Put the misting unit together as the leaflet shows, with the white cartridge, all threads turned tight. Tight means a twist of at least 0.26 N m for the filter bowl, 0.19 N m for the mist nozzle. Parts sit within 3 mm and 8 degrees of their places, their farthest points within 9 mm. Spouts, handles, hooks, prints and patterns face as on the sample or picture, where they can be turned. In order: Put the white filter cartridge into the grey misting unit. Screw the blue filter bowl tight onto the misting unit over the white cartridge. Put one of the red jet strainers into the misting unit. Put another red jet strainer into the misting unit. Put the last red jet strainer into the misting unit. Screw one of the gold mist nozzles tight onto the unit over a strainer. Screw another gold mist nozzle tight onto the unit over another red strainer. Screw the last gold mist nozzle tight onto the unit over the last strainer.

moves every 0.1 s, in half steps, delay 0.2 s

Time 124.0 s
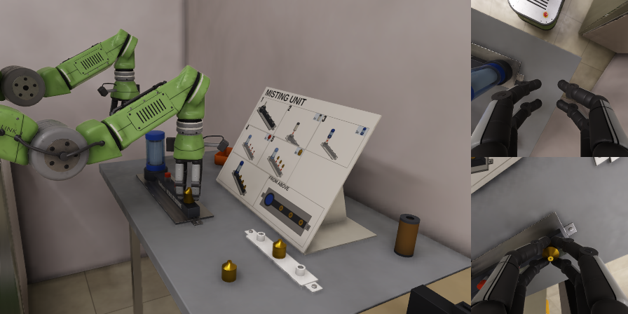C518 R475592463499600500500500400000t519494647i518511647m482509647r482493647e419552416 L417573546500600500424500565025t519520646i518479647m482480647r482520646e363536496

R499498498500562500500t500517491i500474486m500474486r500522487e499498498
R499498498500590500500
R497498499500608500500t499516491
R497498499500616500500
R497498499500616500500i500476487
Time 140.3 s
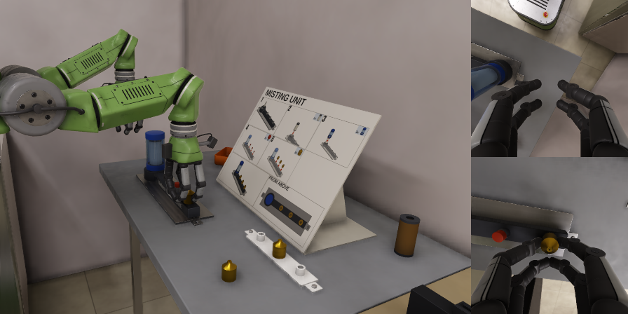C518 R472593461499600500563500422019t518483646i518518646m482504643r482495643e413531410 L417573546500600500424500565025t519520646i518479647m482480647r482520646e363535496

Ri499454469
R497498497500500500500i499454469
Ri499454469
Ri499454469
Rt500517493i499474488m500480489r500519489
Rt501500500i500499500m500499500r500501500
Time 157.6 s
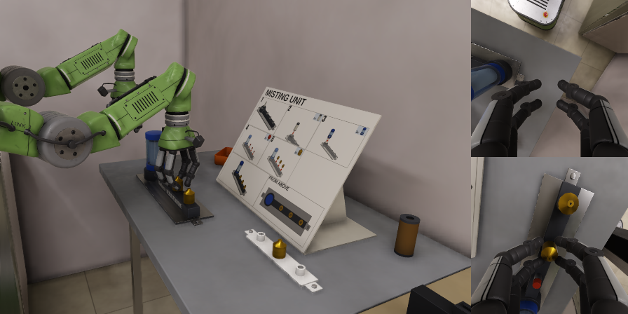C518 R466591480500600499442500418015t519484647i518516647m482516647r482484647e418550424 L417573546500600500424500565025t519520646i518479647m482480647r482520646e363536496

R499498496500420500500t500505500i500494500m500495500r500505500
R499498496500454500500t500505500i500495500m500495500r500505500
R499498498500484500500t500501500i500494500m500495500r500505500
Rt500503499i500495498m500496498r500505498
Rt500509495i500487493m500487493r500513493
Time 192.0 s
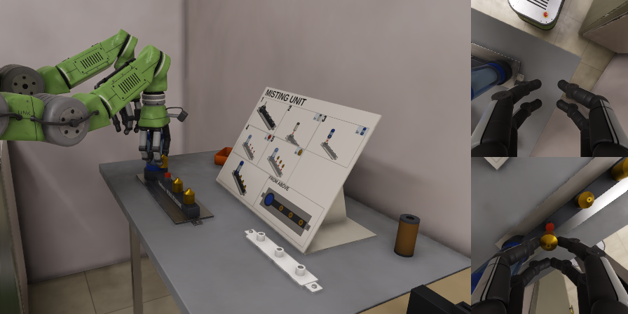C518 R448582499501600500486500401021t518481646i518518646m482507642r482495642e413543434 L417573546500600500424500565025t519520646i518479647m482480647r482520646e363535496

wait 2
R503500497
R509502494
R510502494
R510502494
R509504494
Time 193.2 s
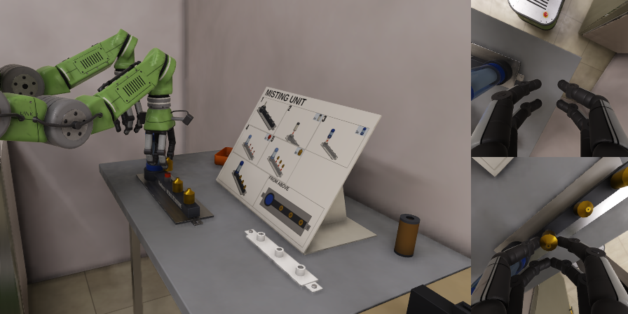C518 R452584498501600500486500401021t518481646i518518646m482507642r482495642e414544433 L417573546500600500424500565025t519520646i518479647m482480647r482520646e363535496

R499508496
R499510496
R499510496
R499510498
R499508498
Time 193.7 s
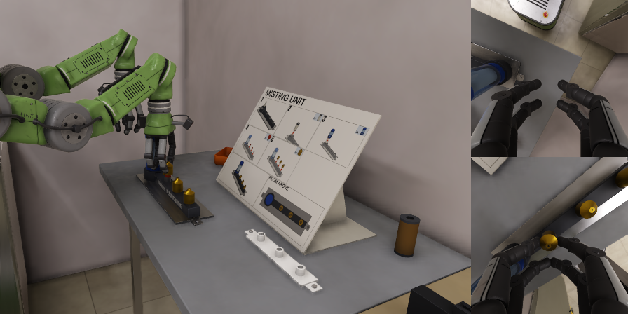C518 R452588498501600500486500401021t518481646i518518646m482507642r482495642e414546433 L417573546500600500424500565025t519520646i518479647m482480647r482520646e363535496

R499510496
R499510496
R499510496
R499506498
hold
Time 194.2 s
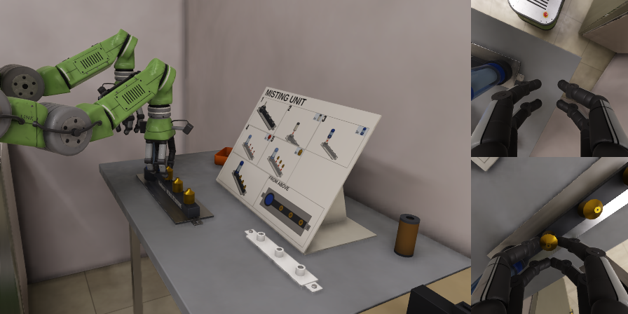C518 R452591498501600500486500401021t518481646i518518646m482507642r482495642e414547433 L417573547500600500424500565025t519520646i518479647m482480647r482520646e363535496

hold
R503502501500532500500
R503502507500566500500
R506502510500594500500
R511502511501610502500
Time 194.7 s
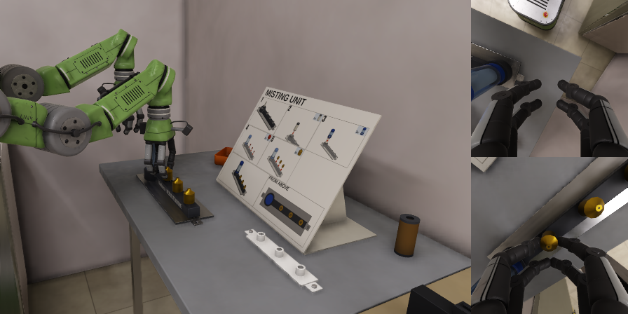C518 R452591498501600500477500403020t518482646i518518646m482507642r482495642e414547433 L416573546500600500424500565025t519520646i518479647m482480647r482520646e363535496

R514502509501618502500
R516502507500620500500
R518502502500620500500
R519502499500620500500
R517502495500620500500e512486502
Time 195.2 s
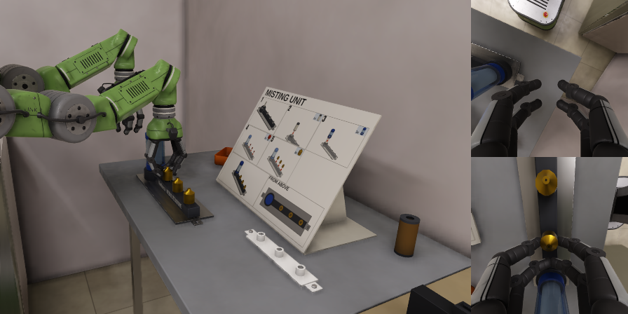C518 R455591502501600499407500464020t518482646i518518646m482507642r482495642e416541436 L416573546500600500424500565025t519520646i518479647m482480647r482520646e363535496

R518502491500620500500
R515502488502620499500
R513502484502620499500
R510502481501618502500i500477491m500489495
R505502481501620502500
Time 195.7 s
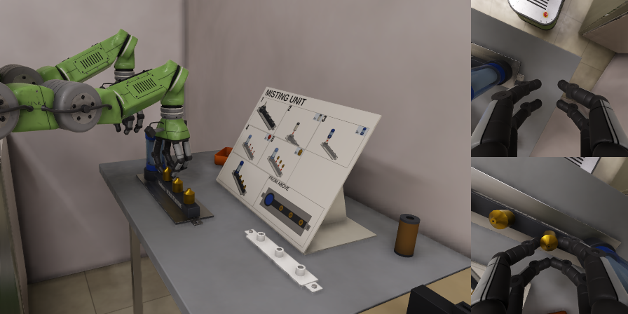C518 R459591501500600499425501566020t518481646i518518646m482507642r482495642e418536436 L417573546500600500424500565025t519520646i518479647m482480647r482520646e363535496

R501502480500620500500
R498502479500620500500
R495502481500620500500e493494483
R491500482500620500500e491496482
R487502484500620500500
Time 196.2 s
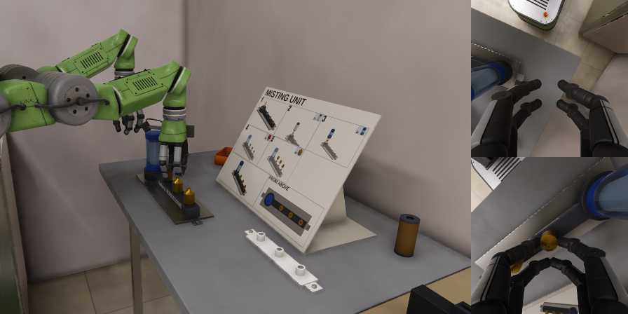C518 R461591496499600500523500597020t518481646i518518646m482507642r482495642e418532432 L417573546500600500424500565025t519520646i518479647m482480647r482520646e363535496

R484502487500620500500e488496485
R482500492500620500500
R481500495500622500500e488502492
R480500499500620500500e490508495
R482502503500620500500t500514494i500483493m500492496r500507496e491504499
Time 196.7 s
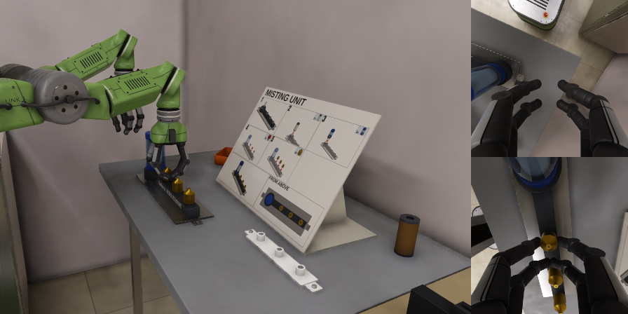C518 R458591493500600501597500525020t518481646i518518646m482507642r482495642e415530428 L416573546500600500424500565025t519520646i518479647m482480647r482520646e363535496

R483502507500620500500t500505498i500494498m500497499r500503499e493500505
R486500508500618500500t500499500i500501500m500501500r500499500e496492506 Le501502502
R489500511500604500500t500499500i500501500r500499500e499494509
R493502509500584500500t500499500i500502500m500502500r500498500e500500511
R495500504500548500500t500498500i500502500m500502500r500498500e500504506
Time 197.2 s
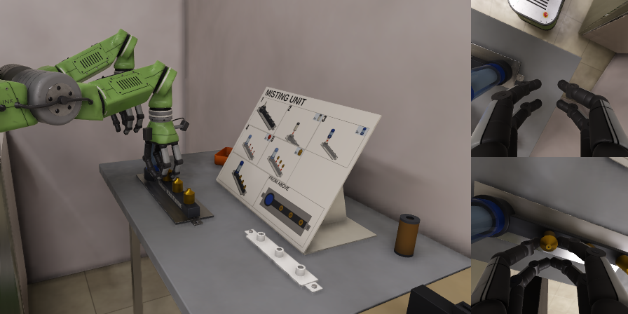C518 R453591494501600501568500427023t518480646i518519646m482508643r482495642e412530428 L416573546500600500424500565025t519520646i518479647m482480647r482520646e363535496

Rt500495500i500505500m500508501r500492501
R499496496500502500500t500494500m500512503r500486503
Rt500497500m500512503r500486504
R499500498500496500500t501500500m500509503r500489503
R505500496500468500500m500506502
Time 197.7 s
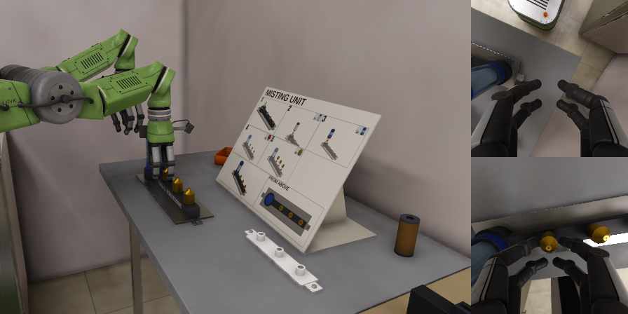C518 R452592495501600500534500406033t518475647i518524647m482515644r482487643e412531429 L417573546500600500424500565025t519520646i518479647m482480647r482520646e363535496

R511498496500436500500r500496501
R514498497501410502500m500502500
R514500497501392502500t500503500i500497500m500497500r500502501
R513498501502384499500t500505500i500495500m500495500r500505500
R510498505502382499500i500495500
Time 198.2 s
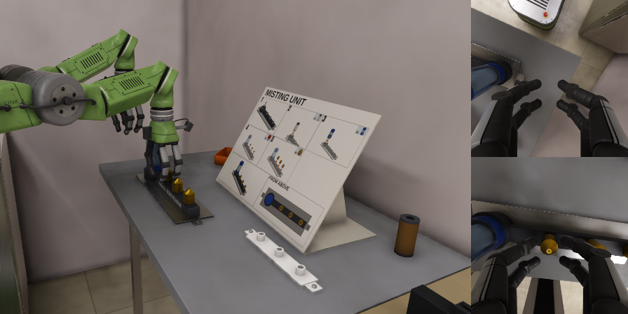C518 R454592495500600500569500428035t519475647i518525647m482524647r482476646e413532429 L417573546500600500424500565025t519520646i518479647m482480647r482520646e363535496

R505498507500382500500t500505500i500495500m500495500r500506500e509520512 Le503498501
R501498508500382500500t500505500i500495500m500496500
R500500504500380500500t500504499i500493498m500493498r500507498
R500498500502382499500t500501500i500498500m500498500r500501500
R499500496502382499500t500501500
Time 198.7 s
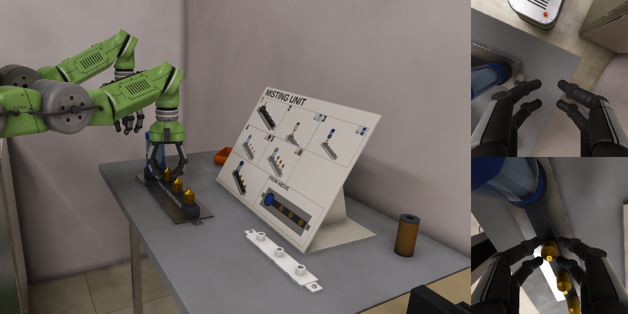C518 R456592497499600500596501527021t519481647i518519647m482518647r482482647e416536432 L417573546500600500424500565025t519520646i518479647m482480647r482520646e363535496

R499498496500382500500i500501501
R499498496500382500500
R499498498500382500500
R499500498500382500500
R497498499500382500500
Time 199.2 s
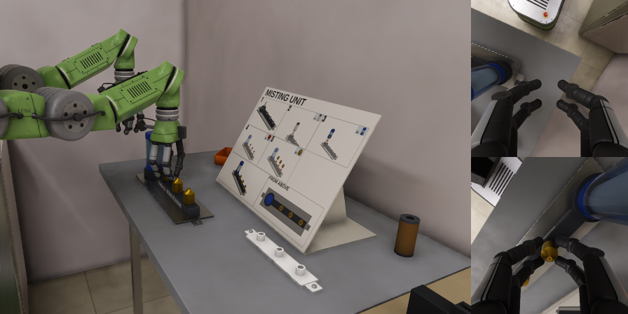C518 R456592497499600500521500598017t519484646i518517647m482516647r482483647e416540432 L417573546500600500424500565025t519520646i518479647m482480647r482520646e363535496

R499498498500382500500
R499498498500382500500
R499500496500382500500
R499498496500382500500
R499498498500382500500
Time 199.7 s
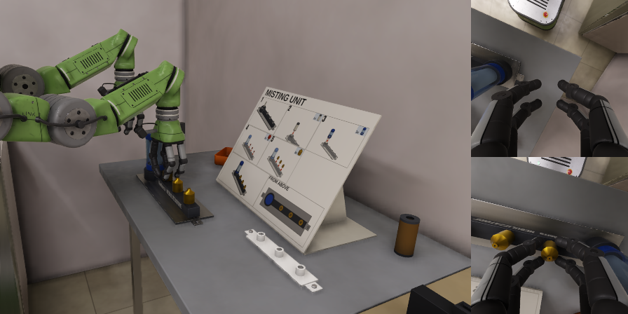C518 R457592497499600499424500565017t519484646i518517647m482516647r482483647e416543433 L417573546500600500424500565025t519520646i518479647m482480647r482520646e363535496

R499498498500382500500
R499500496500382500500
R499498496502382499500
R499498498502382499500
R499498498500382500500t500502500i500497500m500497500r500503500
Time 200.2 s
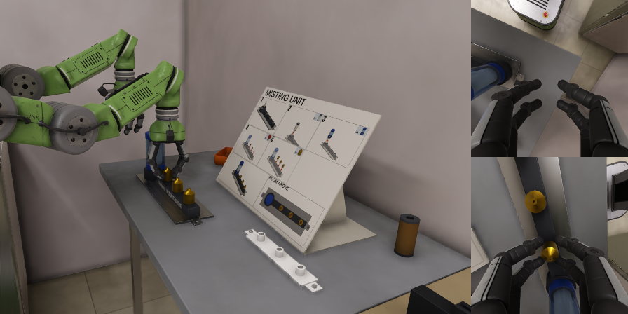C518 R457592497500600499407500462017t519484646i518517647m482516647r482483647e417547434 L417573546500600500424500565025t519520646i518479647m482480647r482520646e363535496

R499500498500382500500t500504500i500495500m500495500r500505500
R499500496500384500500t500504500i500495500m500495500r500505500
R499500496500400500500t500504500i500495500m500495500r500505500
R499496498500420500500t500504500i500495500m500495500r500505500
R499498496500452500500t500504500i500495500m500495500r500506500
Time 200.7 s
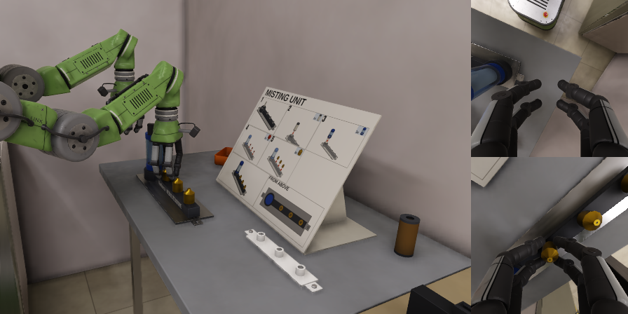C518 R457592497501600500490500401010t519487646i518513647m482512647r482487647e417551434 L417573546500600500424500565025t519520646i518479647m482480647r482520646e363535496

R499498496t500504500i500495500m500500499r500506500
Rt500504500i500495499m500501499r500501499
Rt500501500i500498499m500498499r500503499
R499500498500506500500t500505497i500489495m500488496r500512495
R499498498500532500500t499510494i500482491m500481492r500519491
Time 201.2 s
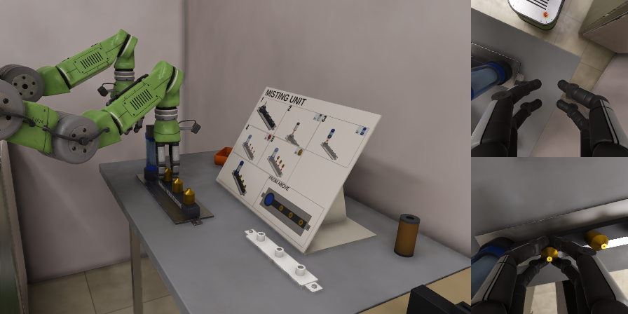C518 R456592497501600500528500404000t519492647i518508647m482509646r482492648e417552434 L416573546500600500424500565025t519520646i518479647m482480647r482520646e363535496

R499498498502562499500i500482491m500482492r500519491
R501498497502590499500t499511495i500482491m500482491r500518490
R499498498500608500500t500512494i500481489m500480490r500520489
R499498498500616500500t500514493i500479488m500478488r500522487
R499498498500618500500t500515492i500478487m500477487r500523486
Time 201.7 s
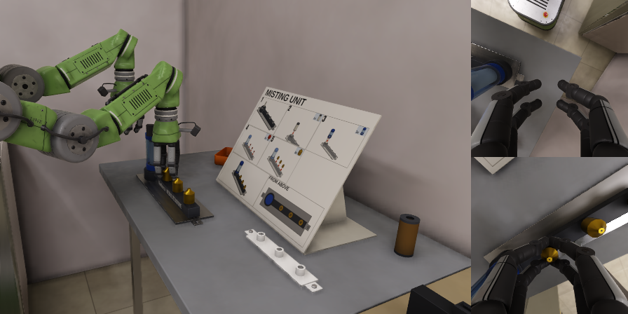C518 R456592497501600500487500401000t519494645i518505646m482506646r482495646e417550434 L417573546500600500424500565025t519520646i518479647m482480647r482520646e363535496

R501498497500618500500
R499498498500616500500
R499496498500616500500r500521488
R499496496500618500500e502488499
R499496496500618500500
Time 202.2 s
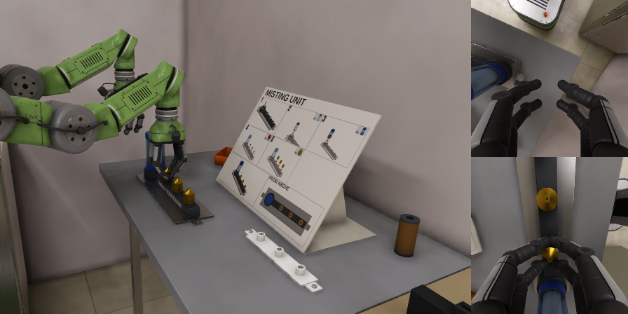C518 R456592497500600499407500464000t519494645i518505646m482503645r482497645e416546434 L417573547500600500424500565025t519520646i518479647m482480647r482520646e363535496

R499498498500616500500
R499498498500618500500
R499496496500618500500
R499498498500618500500r500522487
R499498498500618500500
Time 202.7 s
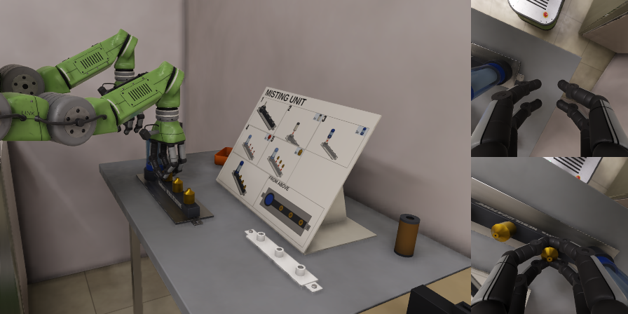C518 R456592497499600499424500565000t519494645i518505646m482503645r482496646e416542433 L417573546500600500424500565025t519520646i518479647m482480647r482520646e363535496

R499496496500618500500i500478487e499488498
R500496496500616500500
R499496496500616500500m500480489
R499496496500616500500t499512494
R499496496500616500500
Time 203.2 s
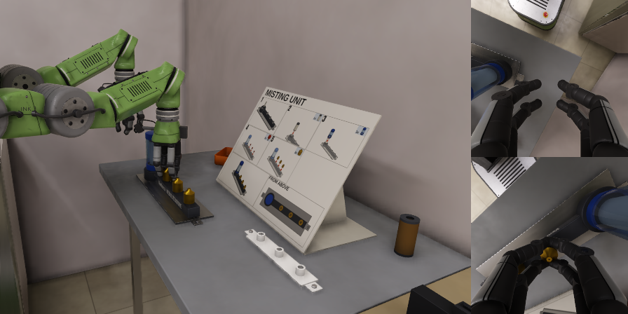C518 R457592497499600500521501598000t519496644i518503645m482503644r482496646e416537432 L417573547500600500424500565025t519520646i518479647m482480647r482520646e363535496

R499496496500618500500
R499498498499618498500
R499498498499618498500e500488500
R499496498502618499500
R499496498502616499500t499513493e499498498
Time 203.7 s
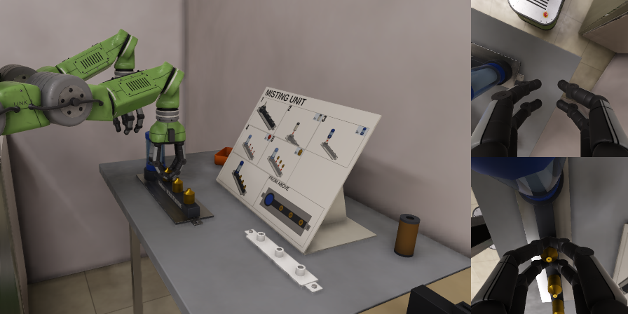C518 R457592497499600500596501528000t519496645i518503645m482503645r482497646e415532432 L417573546500600500424500565025t519520646i518479647m482480647r482520646e363535496

R499498498500616500500
R499496498500616500500t499512493i500480488
R499496498500602500500t499507496i500487493m500487493r500514492
R499498498502580499500t499496500i500502499m500502499r500499498
R499496498502546499500t499488502i500513501m500513502r500488501
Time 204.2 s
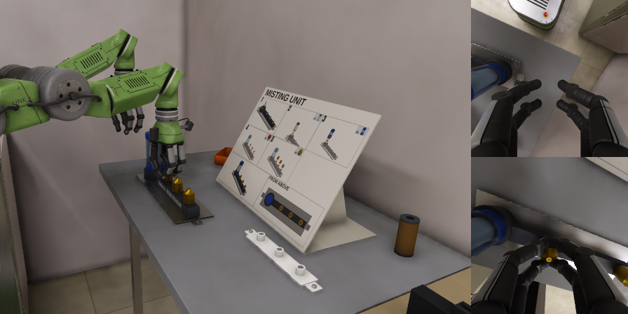C518 R457592497500600500570500429000t519496645i518503645m482503645r482497646e415529431 L417573546500600500424500565025t519520646i518479647m482480647r482520646e363535496

R499496498t499487503i500515502m500515503r500485502
Rt500488502i500515502m500515502r500485502e502522506
Rt500495501i500509501m500510501r500490501
Rt500499500i500502500m500502500r500498500
R499500496500500500500t500501500i500499500m500499500r500501500
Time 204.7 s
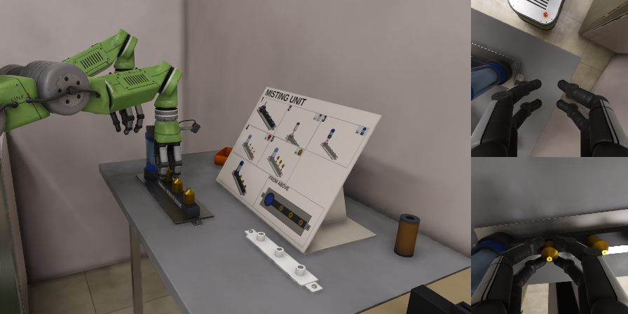C518 R457592497501600501539501408015t518484647i518515646m482515647r482484647e415527431 L416573546500600500424500565025t519520646i518479647m482480647r482520646e363535496

Ri500498500m500497500r500503500
R499498498500484500500
R499498498500454500500
R499498498500424500500
R499500496500400500500
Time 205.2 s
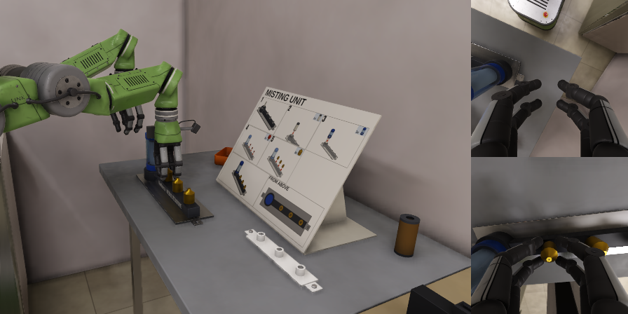C518 R457592497500600501543500410018t518483647i518517647m482517647r482483647e415528431 L417573546500600500424500565025t519520646i518479647m482480647r482520646e363535496

R499500496500388500500
R499500496500384500500
R499498498500382500500
R499498498502382499500
R499498498502382499500
